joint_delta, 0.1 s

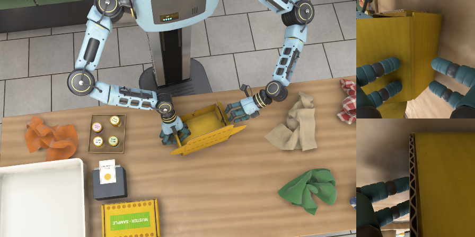R joints 66 42 -102 108 33 -60 -10, 482 -119 10, 47 8 -88, -10 99 4, 3, tips 19 -10 108, 19 10 108, -19 10 109, -19 -10 108. L joints 42 53 -66 93 117 -49 -77, 462 102 69, 5 -81 -58, -4 58 -81, 36, tips 18 26 111, 19 -26 111, -19 -26 110, -19 26 111. Torso joints 786. Base. Camera 863 -200 1411, -32 7 -94, 28 96 -2

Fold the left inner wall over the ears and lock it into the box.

R485499495495457511523497t500509493i500487489m500487489r500514488 L571458436528374515658500t500500500i500500500m500499500r500501501 B500500500
